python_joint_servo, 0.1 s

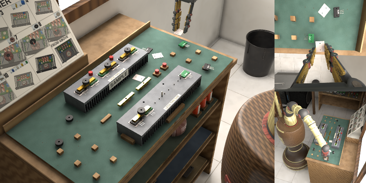R joints 89 39 28 60 8 57 46, 81 -706 78, 12 7 -99, 65 -76 2, 31. Torso joints 218. Base. Camera 616 502 890, -20 -72 -67, -96 28 -2
arm.servo_j([1.548, 0.686, 0.482, 1.043, 0.148, 1.002, 0.795])
arm.gripper.move(0.031)
torso.move(0.218)
base.move(0.000, 0.000, 0.000)

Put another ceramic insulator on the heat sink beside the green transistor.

arm.servo_j([1.518, 0.542, 0.532, 1.180, 0.154, 0.970, 0.830])
arm.gripper.move(0.028)
